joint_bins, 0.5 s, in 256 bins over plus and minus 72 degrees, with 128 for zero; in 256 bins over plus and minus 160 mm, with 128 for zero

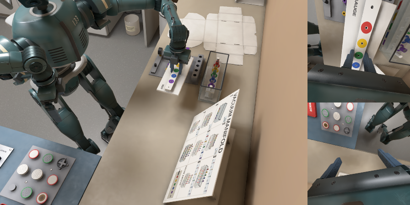R joints -22 130 46 131 -51 78 -167, 300 -208 308, 0 -1 -100, -74 68 0, 110. L joints 71 61 -69 106 83 -96 -29, 441 299 149, -1 -1 -100, 95 31 -1, 28. Torso joints 360. Base. Camera 908 -399 992, -41 46 -79, 78 62 -4

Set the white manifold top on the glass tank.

128 128 128 128 128 128 128 255 131 143 135 108 131 123 96 1 128 128 128 128
